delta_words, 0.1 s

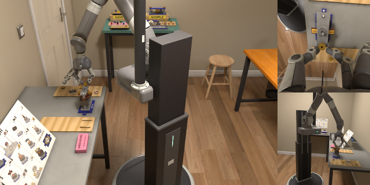R -354 880 1516, 0 100 0, -100 0 1, 19, tips 0 -25 176, 30 123 159, 0 17 177, -30 124 157. Base. Camera 1863, 0 54 84, 100 1 0

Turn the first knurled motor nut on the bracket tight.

R left 1 near 19 tipaway 0 open 1t500502499i500502498m500503500r500500500 B500500500
